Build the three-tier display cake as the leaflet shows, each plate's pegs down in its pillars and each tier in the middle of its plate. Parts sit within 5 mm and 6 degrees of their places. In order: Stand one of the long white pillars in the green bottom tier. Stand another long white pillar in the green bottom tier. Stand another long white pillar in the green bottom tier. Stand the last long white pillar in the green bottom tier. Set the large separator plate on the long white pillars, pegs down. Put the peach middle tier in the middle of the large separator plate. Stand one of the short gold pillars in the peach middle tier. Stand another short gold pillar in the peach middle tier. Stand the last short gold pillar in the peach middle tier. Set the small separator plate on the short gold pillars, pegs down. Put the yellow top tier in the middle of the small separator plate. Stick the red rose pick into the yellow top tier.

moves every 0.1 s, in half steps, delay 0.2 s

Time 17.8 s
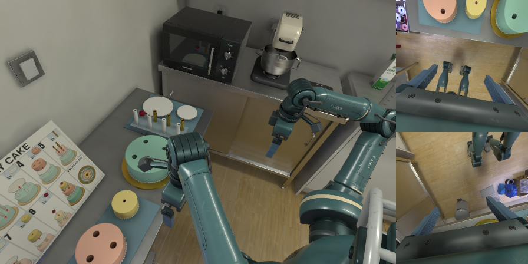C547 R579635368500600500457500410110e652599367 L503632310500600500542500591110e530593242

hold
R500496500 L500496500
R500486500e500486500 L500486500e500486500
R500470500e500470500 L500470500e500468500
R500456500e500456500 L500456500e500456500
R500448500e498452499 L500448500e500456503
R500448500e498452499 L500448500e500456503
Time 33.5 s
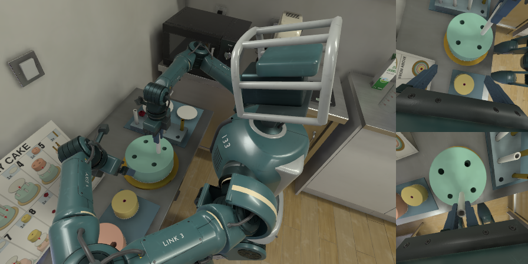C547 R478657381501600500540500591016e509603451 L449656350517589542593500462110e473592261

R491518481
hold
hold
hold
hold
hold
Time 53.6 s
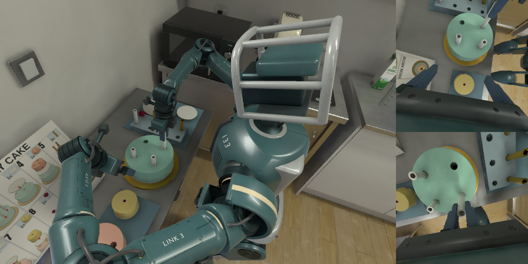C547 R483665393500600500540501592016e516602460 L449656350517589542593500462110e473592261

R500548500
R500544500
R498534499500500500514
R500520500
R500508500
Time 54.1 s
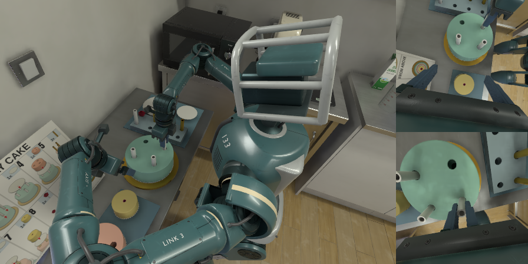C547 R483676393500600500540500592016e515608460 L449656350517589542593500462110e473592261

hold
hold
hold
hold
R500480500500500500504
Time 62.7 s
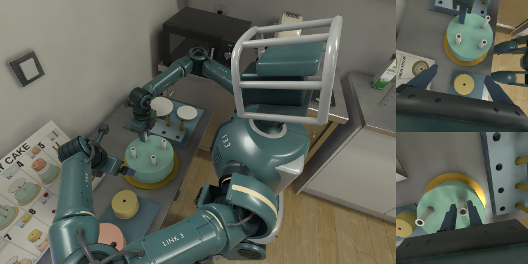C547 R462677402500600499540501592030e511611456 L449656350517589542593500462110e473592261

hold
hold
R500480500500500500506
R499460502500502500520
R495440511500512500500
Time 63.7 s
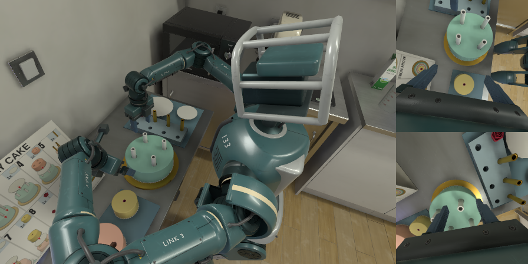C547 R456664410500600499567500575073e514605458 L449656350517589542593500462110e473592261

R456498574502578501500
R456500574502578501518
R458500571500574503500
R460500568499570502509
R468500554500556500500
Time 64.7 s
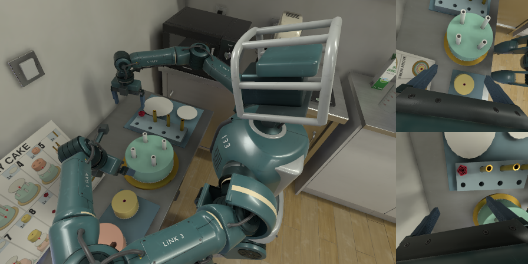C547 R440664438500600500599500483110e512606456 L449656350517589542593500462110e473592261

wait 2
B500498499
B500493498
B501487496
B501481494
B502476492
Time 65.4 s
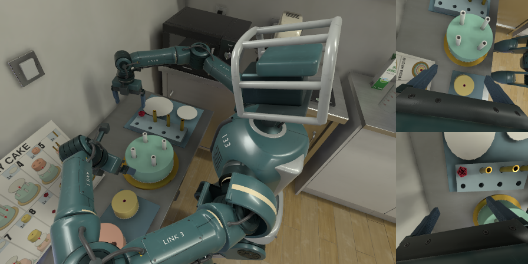C547 R441664440500600500599500483110e513606457 L450656352517589543592500462110e473592262

B502472491
B502468490
B502465489
B502463489
B502463488
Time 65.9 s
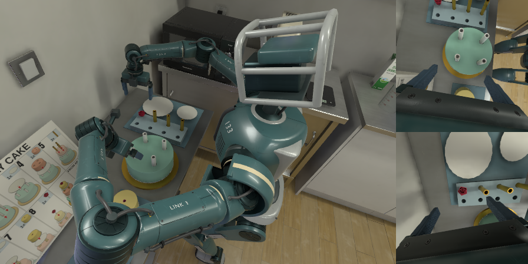C547 R448664460500600500598500480110e521606475 L454656371519589542591500458110e475592281

B502462488
B502463488
B502464489
B502466489
B502468490
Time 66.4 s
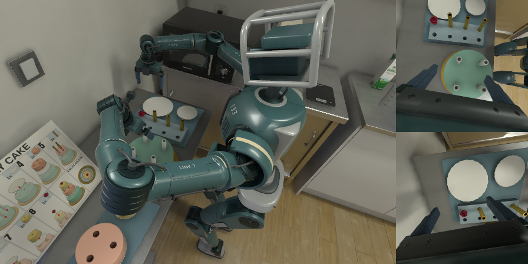C547 R458664481500600500597500476110e530606492 L460656393520589541589500455110e477592300

B502472491
B502477493
B501482495
B501487496
B501492497
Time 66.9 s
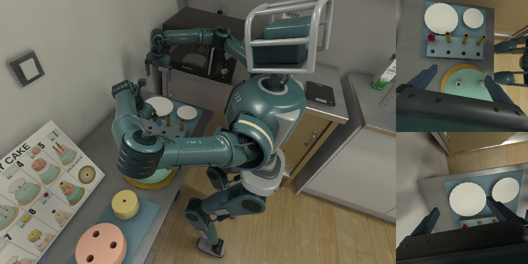C547 R466664500500600500596500473110e540606510 L466656411522589540588500452110e480592320

hold
hold
hold
hold
hold
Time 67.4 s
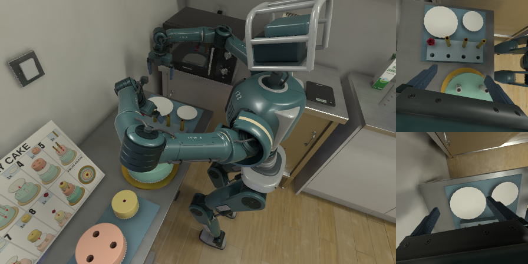C547 R467664502500600500596500472110e541606512 L466656414522589540587500452110e480592322

R500506500
R500514500 L499500502
R502524501 L497504510495498504500
R502530501 L496508522488494506500
R502538501 L491512536481490509500
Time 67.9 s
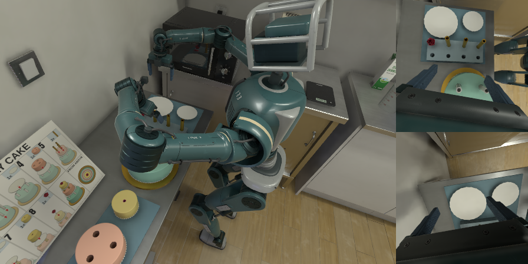C547 R467666502500600500596500472110e541607512 L466656414522589540588500452110e480592322

R502544501500502500500 L489514546477486511500
R502548501 L488516553473486513500
R502552501 L489516556471484513500
R500548500 L488516558471484513500
R500544500 L487516562472486512500
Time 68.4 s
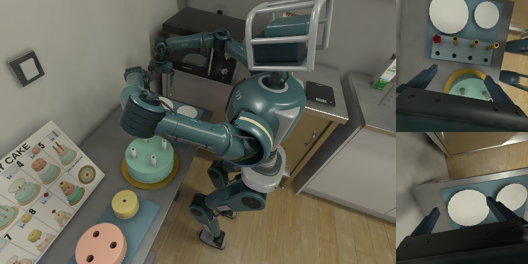C547 R468677502500600500596500471110e541611513 L464659425510597523592500461110e477585340

R498536499 L485518575474488508500
R500532500 L483518591480490507500
R500524500 L484516603486494505500
R500516500 L486520604
R500508500 L487540592
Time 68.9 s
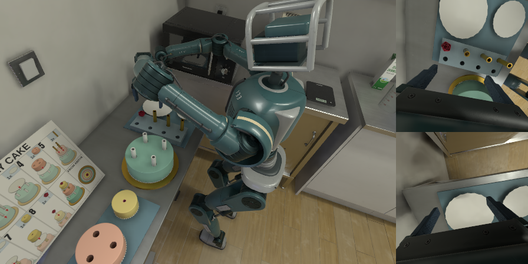C547 R468687502500600500596500471110e540617513 L459664447500600500596500472110e480586378

L489564576502498501500
L492586549
L495592521502500501500
L496578505
L497554500
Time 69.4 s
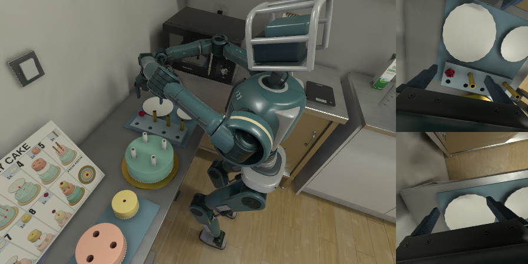C547 R468688502500600500596500471110e540618513 L457681464500600500596500473110e483603397

L497528500
hold
hold
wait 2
R506516499 L506518499
R512534497 L510536497
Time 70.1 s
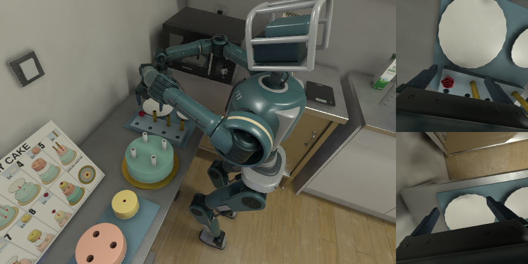C547 R468688502500600500596500471110e540618513 L457688464500600500596500472110e483608398

R512550497 L510552497
R508554499 L506556499e496540502
R503552500 L502552501e496546499
R500542500 L502542501e499536502
R498522493500498500500 L501522506e504520508
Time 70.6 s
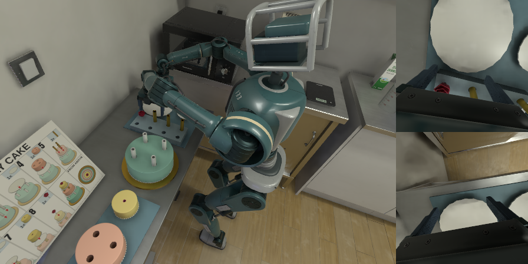C547 R470699502500600500596500471110e541623513 L459699463500600500596500472110e482616398

R497508488 L503508512e507514510
R495500484 L505500514
R495500484 L505500514
R496500482
hold
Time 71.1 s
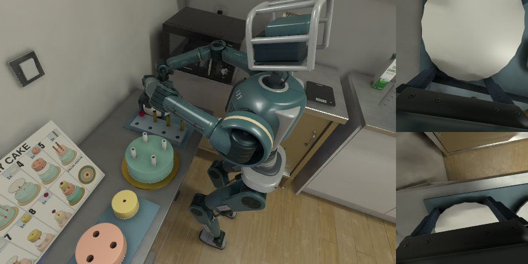C547 R470703501501600501596500472110e539625512 L459703465500600499596500471110e483619400

hold
R497486483 L503486512
R497470483 L503468512
R497450483 L505448514
R497440483 L506436512
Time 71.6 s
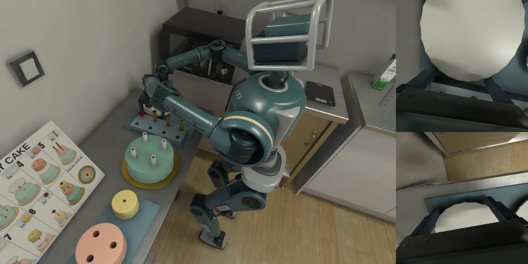C547 R469700501501600502596500472110e539623512 L459701465500600498596500471110e483618400

R497432483 L503430512
R497430483 L503428512
R497430483 L505428511
R499428482 L506426509
R498428472 L507428498
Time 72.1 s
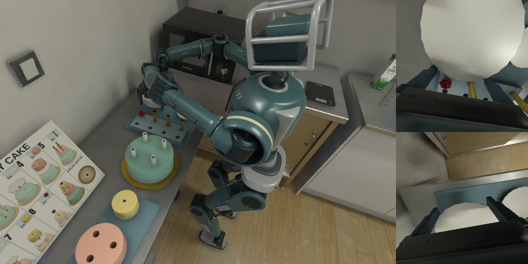C547 R469686501500600502596500472110e541617513 L459686465499600498596500471110e482610398

R499430457 L506430485
R498442434 L508440461
R500452416 L508450441
R499464403 L509462430504494498500
R500472398496498502500e478476472 L511472424
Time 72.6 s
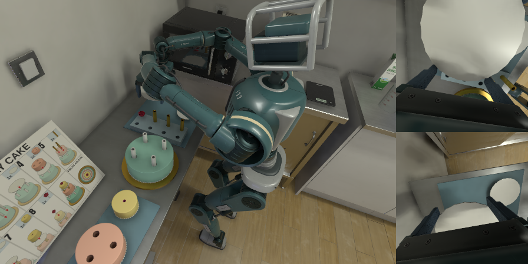C547 R470669491501600502596500472110e541608512 L459669455499600498596500471110e479595386

R500484396 L511482421
R501490394 L511488421504496498500e494466416
R502494392 L510492418
R502496392 L512496419504496498500
R501498394495500504500 L509498420
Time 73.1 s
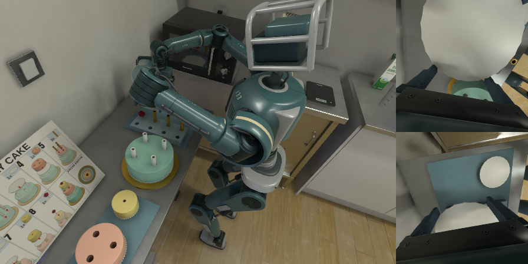C547 R470665469501600502596499473110e535604504 L460665432499600498596501473110e477585364

R499498393 L509498420
R499498393496498502500 L509496420504496498500
R500498391 L510498418
R502498392495500504500 L512498419
R501498394 L511498421e513522408
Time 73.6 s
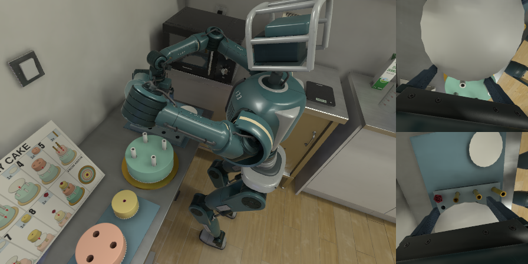C547 R471665448502600502597499475110e529603495 L462666411499600499597501474110e477583346

R501498394495500504500 L511498421502496497500e513542401
R499498393 L510500418e518550401
R500498391495500504500 L510500418e525558402
R502496395 L509498423e531558406
R501498404 L511498431505498496500e533558420
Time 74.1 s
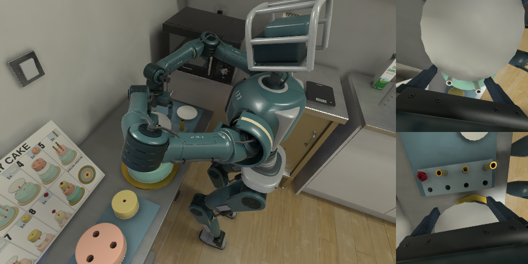C547 R472665422502600502597499476110e521603476 L463666386498600498597501475110e483593316

R500498416 L508498441e534550433
R500498433 L508500459
R499498447 L507500473502498497500
R499498464 L507498490
hold
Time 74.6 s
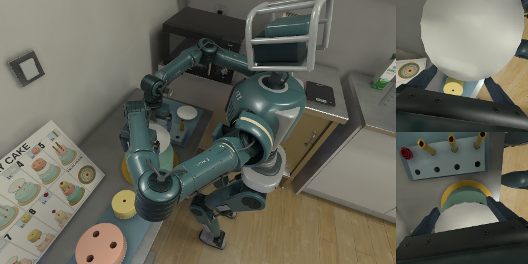C547 R472665407502600502597499476110e519604464 L464666370499600499597501476110e490603302

hold
R498498486495502504500
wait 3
R499498484 L506500512
R502502484495504504500 L506504512505502496500
R502508484495506504500 L505508511
R502510484 L505510511
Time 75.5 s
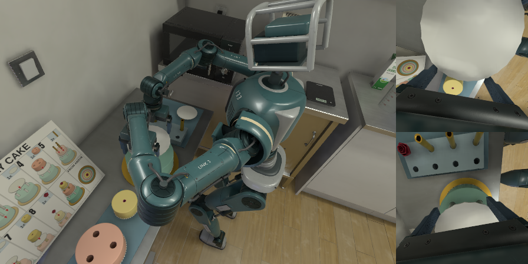C547 R472666405502600502597499476110e518604462 L464666369499600498597501476110e492605300

R499508484 L505510511
R499508484 L506510512
R499508484 L506510512
R499508484 L506510512
R499508484 L505508511
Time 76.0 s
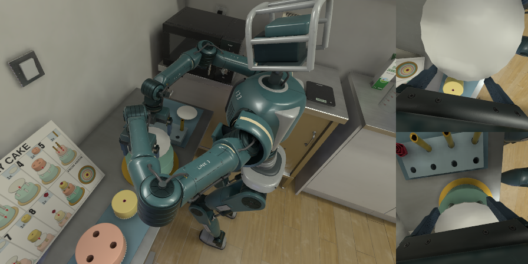C547 R473668405502600502597499475110e518605462 L464669369499600499597501474110e491605300

R499508484 L505508511e496510502
R499508484 L506508512e495510504
R499510484 L506510512e495508504
R499508484 L505508511
R500500500500500500500 L500500500500500500500
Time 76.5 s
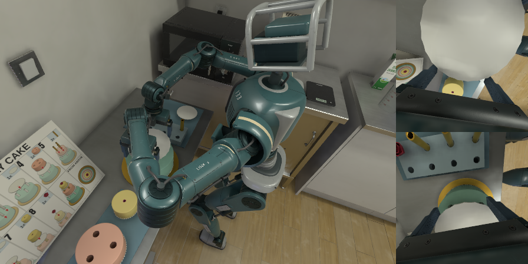C547 R473671405502600502597499475110e518607462 L464672369499600499597501474110e491607300

hold
hold
hold
hold
hold
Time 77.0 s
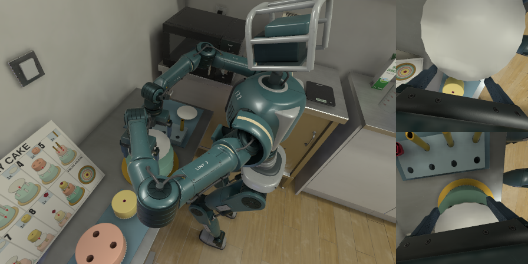C547 R473671405502600502597498475110e518607462 L464672369499600498597501474110e491608300

R500498500 L501500498
R502498504 L501500496
R503500512 L498500489
R503498517 L494498481
R502482514 L491494469
R502466507 L489490457
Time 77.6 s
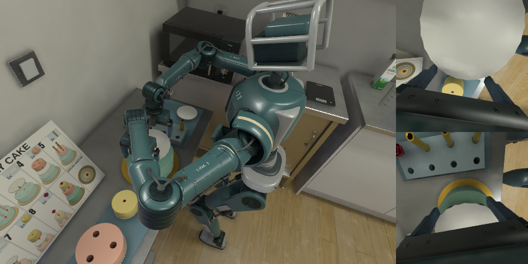C547 R473671406502600502597499475110e518607463 L464672368499600499597501474110e492608299

R502460504 L489488455
R502464504 L489490457
R500478503 L493494475
L497498490
hold
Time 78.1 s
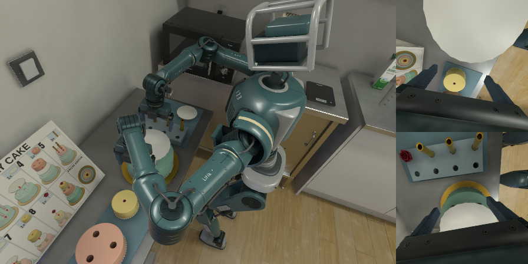C547 R474664408502600502597499475110e519602466 L461670358499600499597501474110e498613292

hold
R500500500
R500500503 L500500503
R502500504 L501500506 B500501501
R502500507 L502500507 B500503501
R501500508 L501500508 B500504502
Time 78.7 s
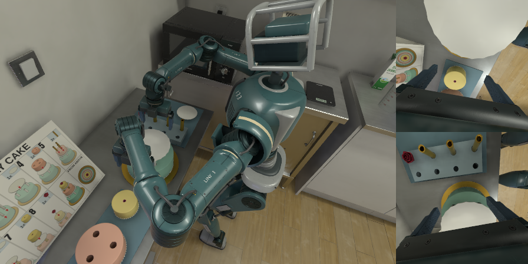C547 R474663409502600502597499475110e519602466 L461669357499600499597501474110e498613292

R502500511500502500500 L502500511500502500500 B499505502
R504500515 L503500517 B499505503
R506500519 L504500518 B499506503
R506500519500502500500 L503500520 B500507504
R506500522 L503500522500502500500 B500509504
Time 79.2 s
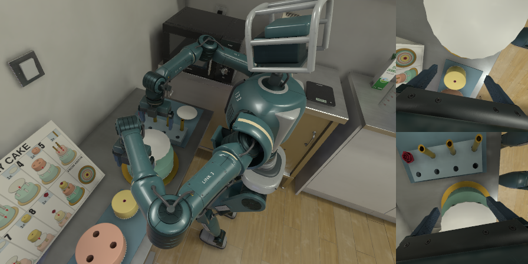C547 R474663408502600502597499475110e519602466 L461669357499600498597501474110e497612291

R508500523 L504500525 B500510504
R507500528500502500500 L504500528500502500500e483480520 B499510505
R509500529 L505500531500502500500 B499510506
R509500531500502500500 L505498531 B499512506
R509500531500502500500 L505500534500502500500 B499513506
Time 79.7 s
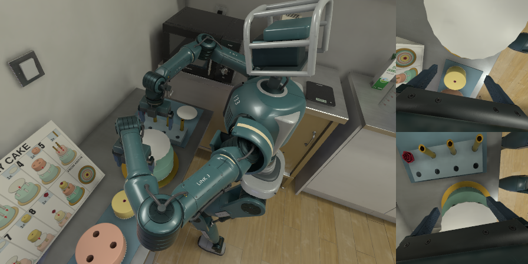C547 R474663409501600502597499475110e517601468 L461669357499600498597501474110e492607289

R510500534501504498500 L505502534501504498500 B499513506
R511500535 L507500538 B499513507
R513500539500502500500 L508498540502502501500 B498514507
R513500539500502500500 L507500542500504500500 B498516508
R512500541500504500500 L507502542500504500500 B499516508
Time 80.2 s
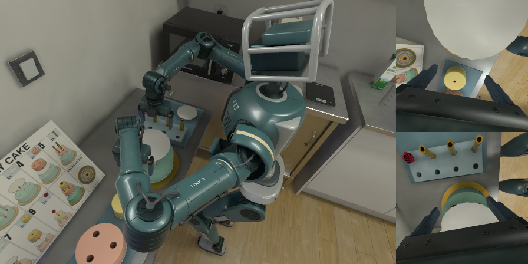C547 R474663409502600502597499475110e516600468 L461669357499600498597501474110e487604288

R512500541 L507500542 B499516508
R513500544500504500500 L507500545500504500500 B499516508
R514498545500504500500 L509498546e477480542 B498517508
R514500545500504500500 L509500546500504500500 B498518508
R513500547501504498500 L507500548 B498518509
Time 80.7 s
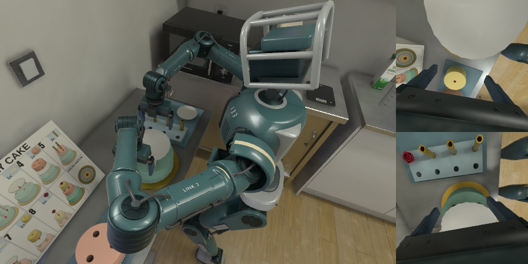C547 R474663409501600502597499475110e515599469 L461669357499600498597501474110e481601287

R514500545 L509502549500504500500 B499517509
R513500547500504500500 L509500549502504501500 B499517509
R515500548 L509500549502504501500 B499518509
R515500548500504500500 L507500548500504500500 B498518509
R516500546 L507500548 B498518509
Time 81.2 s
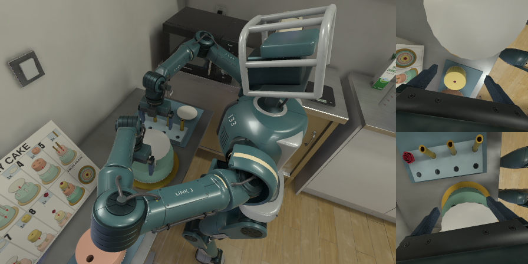C547 R474663409501600502597499474110e515599468 L461669357498600498597501474110e475597286

R516500546501504498500 L509498549501504498500 B498518509
R513500547 L509500549 B499518509
R513500544500504500500 L507500548500504500500 B499518508
R514500545 L507500545e490488545 B499517508
R514500545500504500500 L509500546500504500500 B498517508
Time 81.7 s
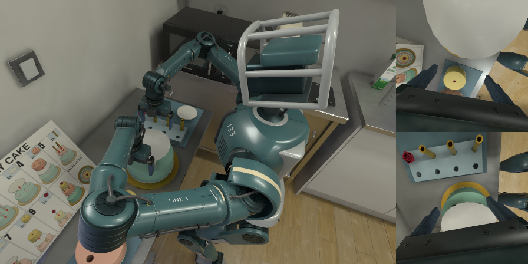C547 R474663408502600502597499475110e517599467 L461670357499600498597500475110e471596285

R514500542 L508500543 B498516509
R512500541500504500500 L508500543502504501500 B498516508
R512500541 L507500542 B499516508
R512500541500504500500 L507500542500504500500 B499515507
R512500538 L506500539 B499514507
